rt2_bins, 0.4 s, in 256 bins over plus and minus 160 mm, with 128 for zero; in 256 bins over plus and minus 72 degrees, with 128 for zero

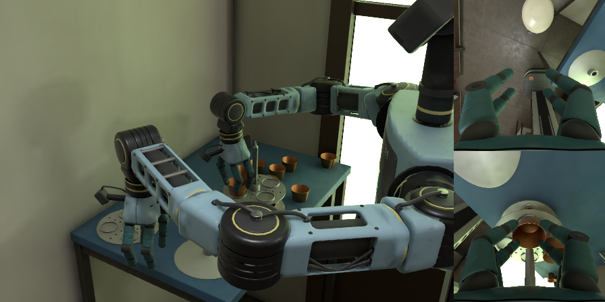R 454 -273 124, -10 -10 -99, 66 -75 1, 32, tips 19 -24 130, 19 24 130, -19 24 130, -19 -24 131. L 553 149 202, 0 0 -100, 0 -100 0, 49, tips 19 33 131, 19 -32 131, -19 -32 131, -19 32 131. Base. Camera 247 927 825, 17 -88 -45, -98 -19 0

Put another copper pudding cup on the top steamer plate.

0 128 128 127 128 128 128 216 127 127 128 128 130 128 128 130 128 128 126 128 128 128 128 128 128 128 144 128 128 128 128 128 128 128 128 128 128 128 128 128 128 128
